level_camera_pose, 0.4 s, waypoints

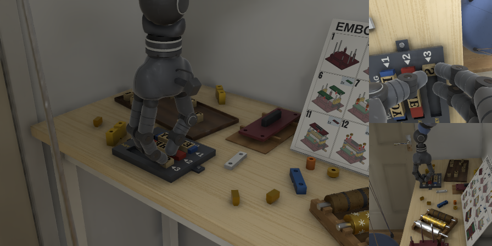R -44 377 689, -4 100 0, -79 -3 -61, 8, tips 0 -16 176, 15 15 178, -15 14 178. Base. Camera 423, -1 43 90, 100 2 0
R489594422496600500421497439008t500500500i500500500m500500500 B500500500

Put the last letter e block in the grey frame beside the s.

R489590428497600501415497447010i500501500m500502500
